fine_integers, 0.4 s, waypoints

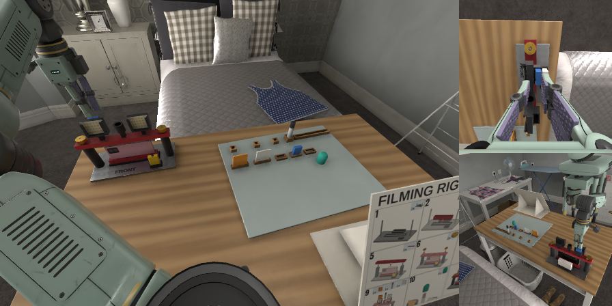R 780 284 228, -1 0 -100, 100 2 -1, 20. Base. Head -12 46. Camera 236 -16 530, 68 -14 -72, -20 -98 0
77956,28416,22817,-21928,-22432,128,2014,0,0,0,-2024,7978

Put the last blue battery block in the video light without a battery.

76648,20881,24850,-22533,-21796,45,2417,-5,-14,0,-2030,7976
